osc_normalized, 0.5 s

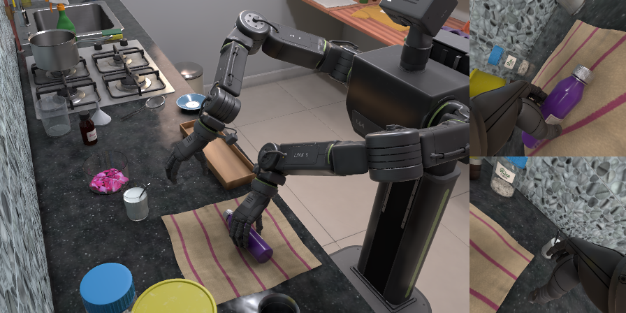R 624 -127 991, 1 0 -100, 100 -10 1, 70, tips 13 -2 104, 18 81 105, 3 81 105, -10 81 102, -23 79 90. L 552 55 905, -2 26 -97, -100 -8 0, 43, tips 13 -13 105, 18 -68 105, 4 -69 105, -10 -69 102, -23 -70 92. Base. Camera 933 681 1686, -38 -71 -59, -88 47 0

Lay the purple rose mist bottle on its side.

[0.000, 0.000, 0.000, 0.000, 0.000, 0.000, -0.72, 0.000, 0.000, 0.000, 0.000, 0.000, 0.000, 0.000, 0.000, 0.000, 0.000, 0.000, 0.000, 0.000, 0.000, 0.000, 0.008, -0.002, 0.031, 0.000, 0.002, -0.055, 0.39, 0.008, -0.147, -0.031, -0.003, 0.081, -0.013, 0.000, 0.053, -0.008, 0.000, 0.037, -0.006, 0.001, 0.055, 0.002, 0.000, 0.000, 0.000]
